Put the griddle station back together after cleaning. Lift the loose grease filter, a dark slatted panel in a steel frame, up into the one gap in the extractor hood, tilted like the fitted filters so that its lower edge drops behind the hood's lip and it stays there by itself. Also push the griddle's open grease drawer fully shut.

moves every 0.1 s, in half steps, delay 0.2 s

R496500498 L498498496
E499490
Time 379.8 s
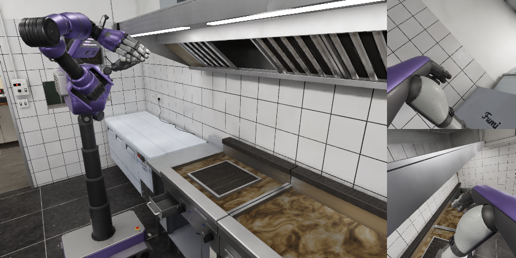C518 R415506644563565542561491421168t526482716i537682718m507683719r478684713l451681680e333479521 L362515873594484469476534409168t526518716i537318718m507317719r478316713l451319680e243653846

E498466
L494498500 E497438
E496422
E496428
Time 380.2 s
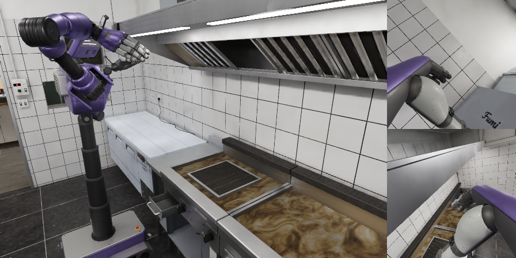C518 R415506644563565542561491421168t526482716i537682718m507683719r478684713l451681680e333479521 L362515873594484469476534409168t526518716i537318718m507317719r478316713l451319680e244653846

L496498498
hold
hold
hold
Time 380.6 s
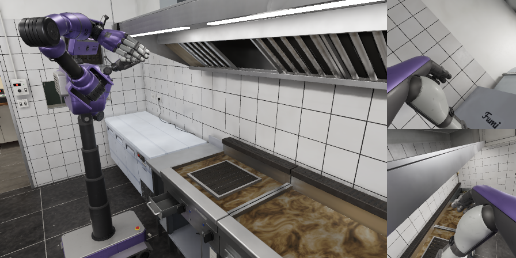C518 R415506644563565542561491421168t526482716i537682718m507683719r478684713l451681680e333479521 L362515873594484469476534409168t526518716i537318718m507317719r478316713l451319680e243654846

hold
hold
hold
R496498496 L496500498
R496508496e520480524 L496510498e516512501
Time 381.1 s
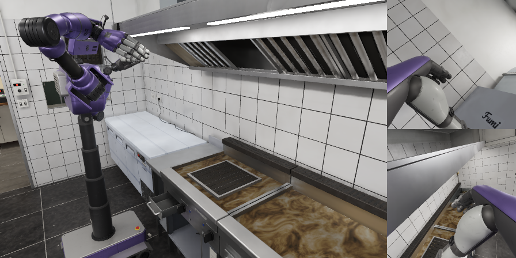C518 R415506644563565542561491421168t526482716i537682718m507683719r478684713l451681680e333479521 L362515873594484469476534409168t526518716i537318718m507317719r478316713l451319680e243654846

R496526496e520498524 L496526498e518530501
R498542498e518510525 L496542500e516544497
R498550498e518512525 L496550500e511550491
R496546498e518510525 L496546498e511546493
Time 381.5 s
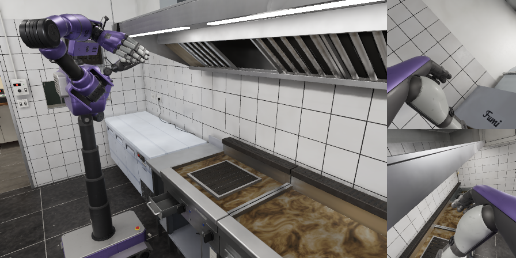C518 R415511644563566542561491421168t526481716i537682718m507683719r478684713l451681680e333484521 L362520873594484469476534409168t526518716i537318718m507317719r478316713l451319680e243659845

R494538496e518510525 L496540498e516542499
R496530496e518508525 L496530498e521536506
R496518496e518502525 L496520498e521524514
L496504498e519508513
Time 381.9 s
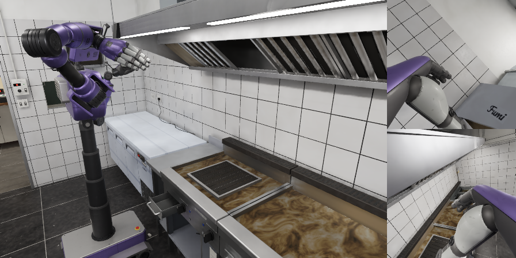C518 R415520644563565542561491421168t526482716i537682718m507683719r478684713l451681680e333493521 L362530873594484469476534409168t526518716i537318718m507317719r478316713l451319680e244669844

hold
hold
hold
hold
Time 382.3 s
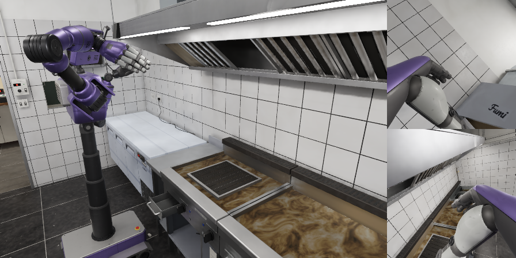C518 R415522644563565542561491421168t526481716i537682718m507683719r478684713l451681680e333496521 L363531873594483469476534409168t526518716i537318718m507317719r478316713l451319680e245670846

Rt509505502i500505498m500501500
Rt559541502i502522490m500515498r500506499
Rt599593480i506549472m500539491r498524492l496507495
Rt590638444i509561458m500564475r495544479l490513491
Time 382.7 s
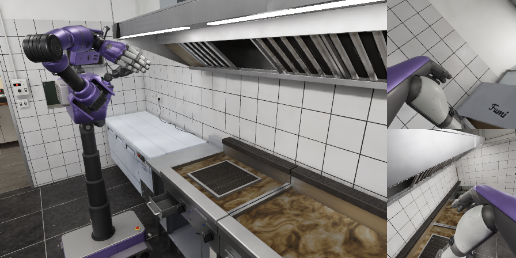C518 R415522644563565542561491421168t528482717i537683718m507683719r478684713l451681680e333495521 L362531873594484469476534409168t526518716i537318718m507317719r478316713l451319680e244670846

Rt524649419i508547461m501557471r493549472l484525480
Rt474608435i504524475m501540472r493542469l484529474
Rt463555467i501507491m501519483r496524479l489520481
Rt477518491i501505493m500510490r498512488l494510489
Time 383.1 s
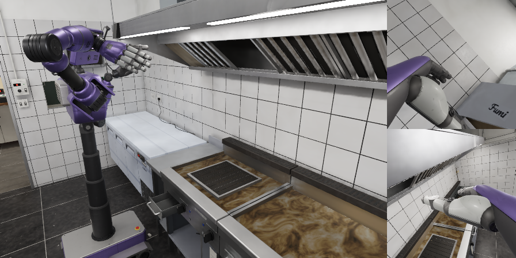C518 R415522644563565542561491421094t639625664i545743680m507748697r473728693l442691674e333495521 L362532873594484469476534409168t526518716i537318718m507317719r478316713l451319680e244670846

Rt489506498l497505494
R496498498502498502500l499502497
R494496498504496502500
R490490499510492503500t500500499
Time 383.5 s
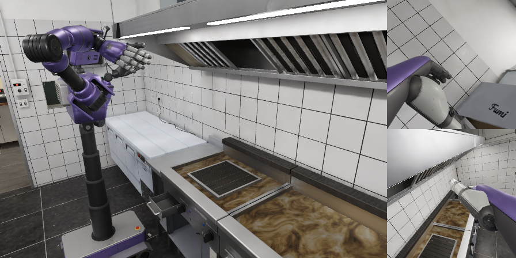C518 R415522644563565542561492421049t598681631i546746676m508768679r469754671l431710656e334496521 L362532873594484469476534409168t526518716i537318718m507317719r478316713l451319680e244670846

R486486499517486507500l498508490
R484482501521482508500
R484482501525478510500
R486482501527476510500l499505493
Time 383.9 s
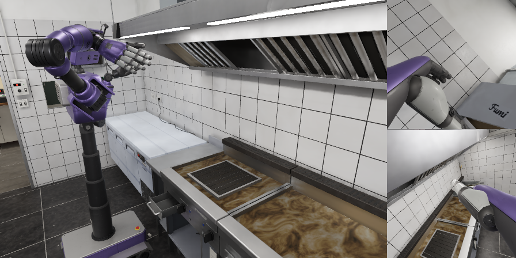C518 R413521645558564550566499425049t597682630i546746676m508768679r469754671l432707659e338502516 L362532873594484469476534409168t526518716i537318718m507317719r478316713l451319680e244670846

R490484497527478510500
R495486490527480512500e593572482
R499488486525482514500e591576485
R503490484523482512500e596576496
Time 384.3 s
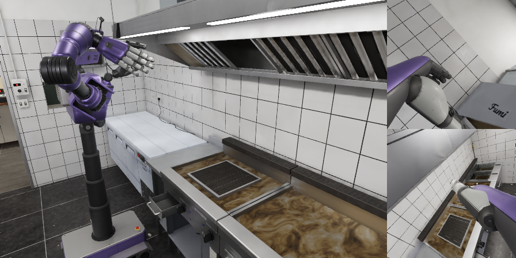C518 R410516647541555573578520441049t598682630i546746676m508768679r469754671l431711655e361526506 L362532873594484469476534409168t526518716i537318718m507317719r478316713l451319680e244670846

R509492483521486512500
R513496485521490510500
R517500487519492511500
R517504491515494509500
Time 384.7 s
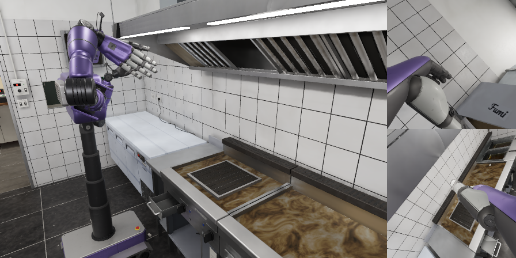C518 R410514645525543587582538457049t598682630i546746676m508768679r469754671l431711655e384547506 L362531873594484469476534409168t526518716i537318718m507317719r478316713l451319680e244670845

R519506490513494509500
R519506490513496511500
R523510492513496511500
R526512494513496511500e585562559
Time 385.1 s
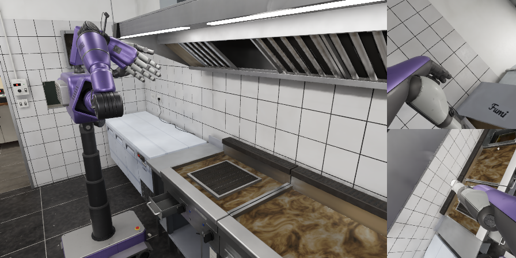C518 R414514643517534593582547467049t598682630i546746676m508768679r469754671l431711655e402560513 L362532873594484469476534409168t526518716i537318718m507317719r478316713l451319680e244670845

R528514494513496511500e567566555 Le516502503
R531516491513498511500e554574552
R542522493515498513500e553590560
R554532496517500517500e543606561
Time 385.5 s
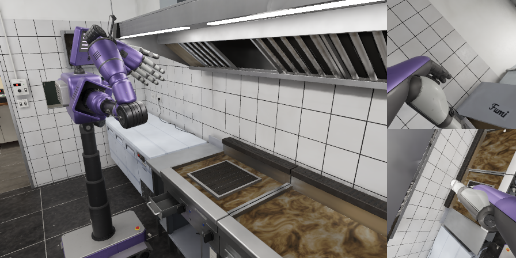C518 R420516642510523597579558478049t598682630i546746676m508768678r469754671l431711655e426578531 L363532873594484469476534409168t526518716i537318718m507317719r478316713l451319680e245670846

R564542499520502520500e533614566
R568546500520504522500e526616570
R568552502518506523500e513616567
R571558506518510523500e497616560
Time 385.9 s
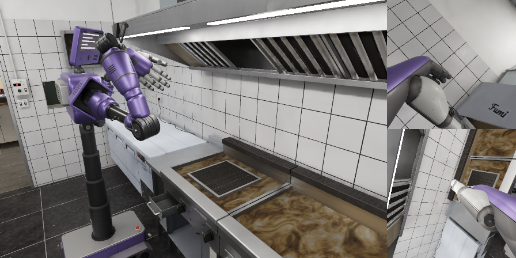C518 R430521642506510599573568489049t598682630i546746676m508768678r469754671l431711655e434596543 L362532873594484469476534409168t526518716i537318718m507317719r478316713l451319680e244670846

R575568510516512523500e485616557
R577574512514514525500
R575576512512516525500
R571578510510518525500
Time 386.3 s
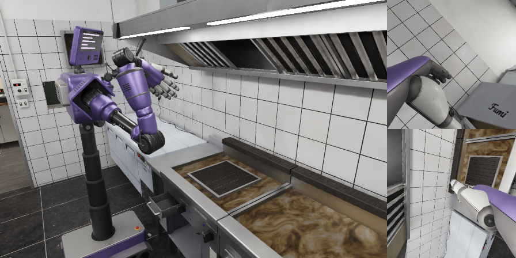C518 R449535644507494600559581500049t598682630i546746676m508768678r469754671l431711655e434628562 L362531873594484469476534409168t526518716i537318718m507317719r478316713l451319680e244670846

R565580509510518523500
R563582507508518523500
R563586505506520524500e455574538
R560586501506520524500e455568536
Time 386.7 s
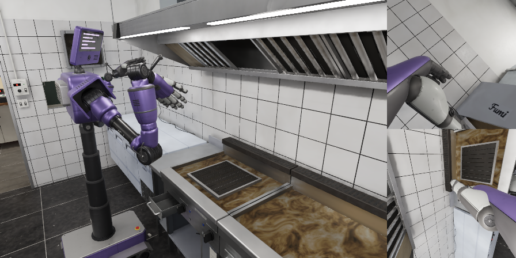C518 R463549647515486598547588505049t598682630i546746676m508768678r469754671l431711655e428644571 L362532873594484469476534409168t526518716i537318718m507317719r478316713l451319680e244670846

R558588499506518524500e450562530
R556590495504518524500e448556524
R552590492504520524500e449548520
R545584490502518522500e447540494
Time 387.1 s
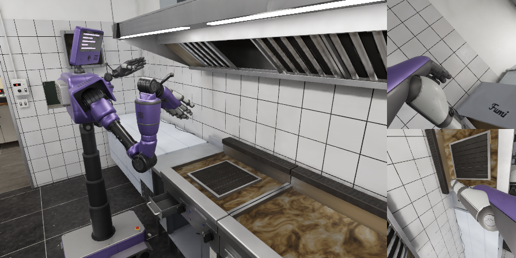C518 R478568648527482595534594508049t598682630i546746676m508768678r469754671l431711655e417661580 L363532873594484469476534409168t526518716i537318718m507317719r478316713l451319680e244670846

R543580490502516520500e451532488
R543584484502516520500e456528500
R545590480502518522500e459530511
R544592478502518522500
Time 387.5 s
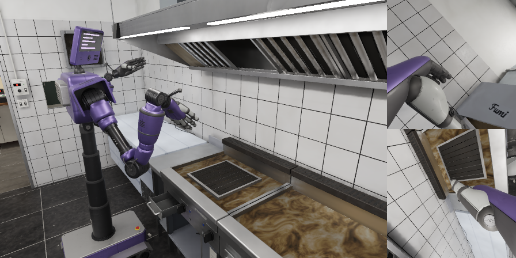C518 R490586647538482591521597510049t598682630i546746676m508768678r469754671l431711655e404671583 L362532873594484469476534409168t526518716i537318718m507317719r478316713l451319680e244670846

R542592477502516522500e451516468
R538592473502516520500e439502421
R535594467502516520500e446498432
R531596465502514520500e466504475
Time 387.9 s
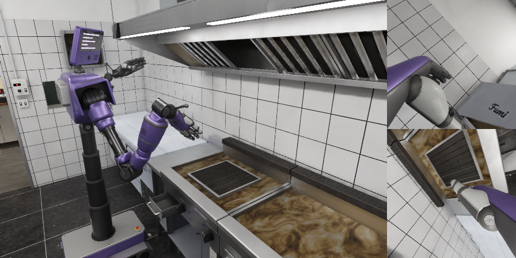C518 R502608644550485585507599513049t598682630i546746676m508768678r469754671l431711655e388678578 L363532873594484469476534409168t526518716i537318718m507317719r478316713l451319680e244670846

R531596467502514522500e480508502
R532596469502514522500e489508507
R529594468502514520500e491506509
R523596466502512520500e491506509
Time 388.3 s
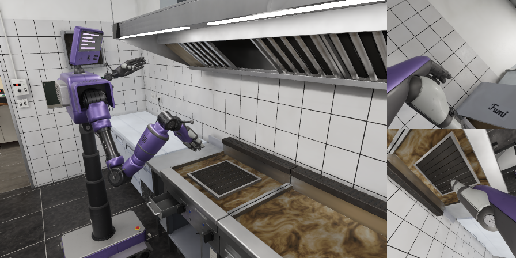C518 R509626638558489581496599516049t598682630i546746676m508768678r469754671l431711655e380681576 L362532873594484469476534409168t526518716i537318718m507317719r478316713l451319680e244670846

R519598464502512520500e493506509
R517600466502512520500e493506509
R515600467502512520500e495506510
R512592469502510520500e501504510
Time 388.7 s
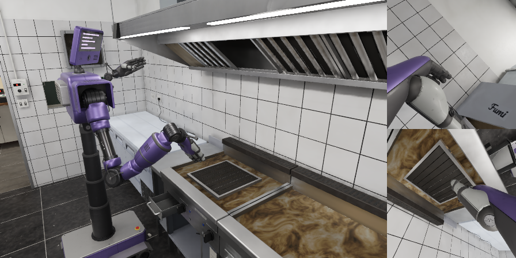C518 R516650631565495576483596521049t598682630i546746676m508768678r469754671l431711655e372685578 L362532873594484469476534409168t526518716i537318718m507317719r478316713l451319680e244670846

R508582471501510518500e505502508
R506560477499508514500e508498505
R503538484497506510500e514496505
R501518490e520496502
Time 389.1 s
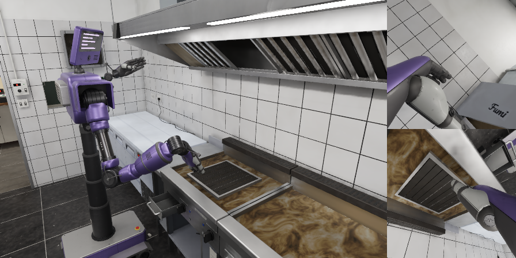C518 R518668626569499572474593525049t598682630i546746676m508768678r469754671l431711655e369686580 L362532873594484469476534409168t526518716i537318718m507317719r478316713l451319680e244670846

Re520496502
hold
hold
hold
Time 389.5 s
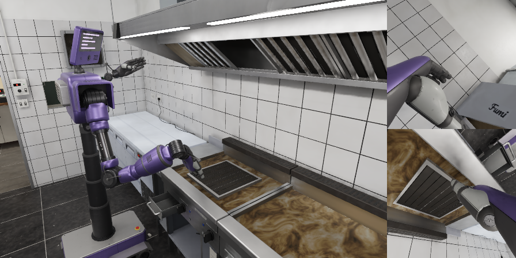C518 R519674624570503571471592525049t598682630i546746676m508768678r469754671l431711655e368686580 L362532873594484469476534409168t526518716i537318718m507317719r478316713l451319680e244670845

hold
hold
R496496498
hold
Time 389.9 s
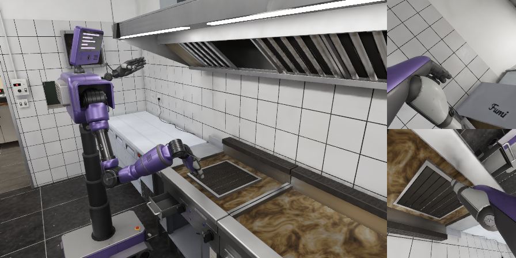C518 R519674624571504571471592525049t598682630i546746676m508768678r469754671l431711655e368686580 L362532873594484469476534409168t526518716i537318718m507317719r478316713l451319680e244670845

hold
hold
R502508502500500502500
R508520505498500504500
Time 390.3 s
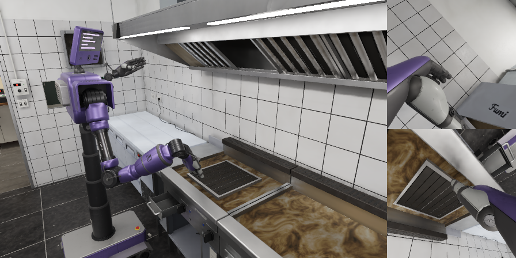C518 R519673624571504571470592525049t598682630i546746676m508768678r469754671l431711655e368686579 L362532873594484469476534409168t526518716i537318718m507317719r478316713l451319680e244670845

R515538513495500508500
R522552518491500515500
R528566522489502517500e557486509
R530570524487502517500e559486515
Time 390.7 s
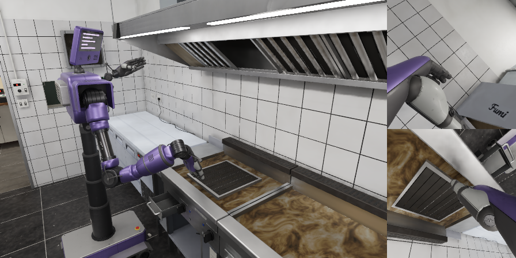C518 R521678626570507571467592523049t598682630i546746676m508768678r469754671l431711655e370685579 L362532873594484469476534409168t526518716i537318718m507317719r478316713l451319680e244670845

R526564522489502515500e555488516
R522552518493502511500e547490516
R521536516e544492521
R526524518e544490525
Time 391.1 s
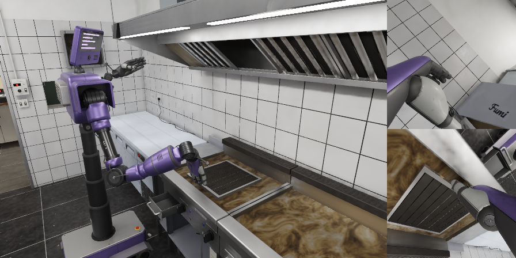C518 R528695632569521570457589516049t598682630i546746676m508768678r469754671l431711655e379683580 L363532873594484469476534409168t526518716i537318718m507317719r478316713l451319680e244670846

R536512525e552488528
R547508532i503504494e555490536
R555502536504504494500i503503495e552492542
R555498538505504492500i503502495e546492544
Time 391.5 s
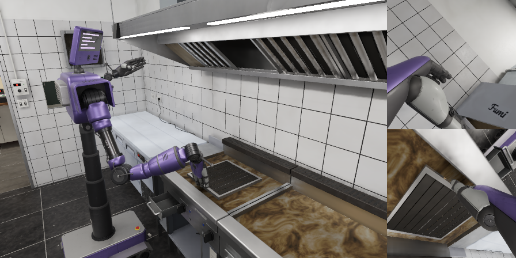C518 R534700636567525570453587514051t598682630i545750672m508768678r469754671l431711655e387681583 L362531873594484469476534409168t526518716i537318718m507317719r478316713l451319680e244670846

R551496536505506488500i503502496e540494545
R547500534505506488500i503497500e530498546
R543504531509508483500i502498500m502498503e514506549
R536506527512510479500i502498500m503497505e496516550
